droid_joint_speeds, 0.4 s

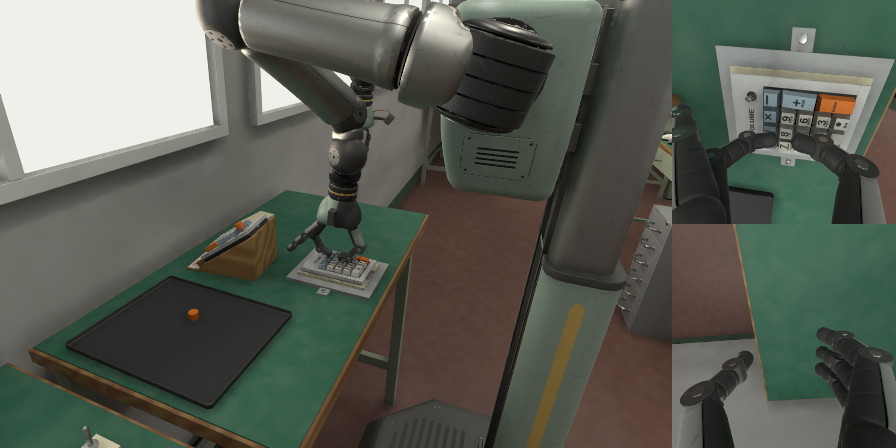R joints 126 64 -126 126 -79 10 59, 415 -334 172, -1 0 -100, 1 100 0, 72, tips 0 -45 145, 23 44 147, 0 44 147, -23 44 147. L joints 104 5 -123 127 -59 -11 -154, 338 33 42, 9 1 -100, -100 1 -9, 13, tips 0 17 129, 23 -98 133, 0 -14 131, -23 -97 134. Torso joints 709. Base. Camera 51 759 479, 33 -85 -41, -93 -38 3

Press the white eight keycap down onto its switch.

[0.00, 0.00, 0.00, 0.00, 0.00, 0.00, 0.00, 0.43, 0.000, 0.000, 0.000, 0.000, 0.000, 0.000, 0.000, 0.000, 0.000, 0.000, 0.000, 0.000, 0.02, 0.05, 0.02, -0.02, 0.02, 0.09, -0.06, 1.00, 0.000, -0.006, 0.000, 0.000, 0.000, 0.000, 0.000, 0.012, 0.000, 0.000, 0.000, 0.000, 0.000, 0.000, 0.000, 0.000]
